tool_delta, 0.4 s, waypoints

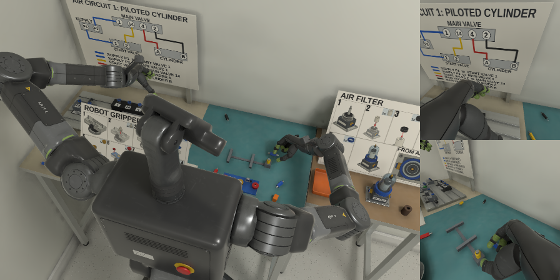R 263 1095 826, -60 79 -14, -23 0 97, 12, tips 15 27 124, 15 66 125, 6 43 74, -10 40 66, -22 39 59. L -211 888 996, 57 81 13, 22 0 -98, 96, tips 15 12 123, 21 -106 124, 4 -106 125, -13 -107 122, -28 -104 102. Base. Camera 1159, 0 77 64, 100 0 0

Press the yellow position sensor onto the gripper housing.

R507503534499501500499t500500501i499500500m500500500r500500500l500500500 L500500500500500500500 B500500500
